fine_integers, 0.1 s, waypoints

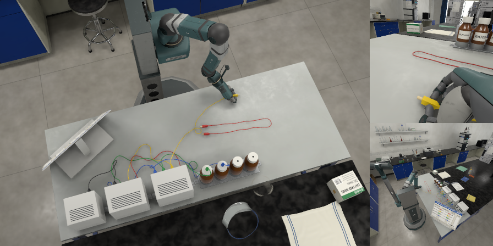R 345 -314 -4, 59 -1 -81, -1 -100 0, 3, tips 19 34 105, 18 60 106, 7 44 68. Base. Camera -120 -1267 1943, 7 40 -91, 97 -23 -3
34523,-31377,-438,29845,-137,9717,328,1875,3353,10518,1840,5951,10591,671,4411,6810,0,0,0

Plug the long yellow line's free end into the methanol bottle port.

34564,-31275,65,29844,0,9693,88,1925,4957,9682,2089,4497,9854,672,4414,6460,-4,0,0
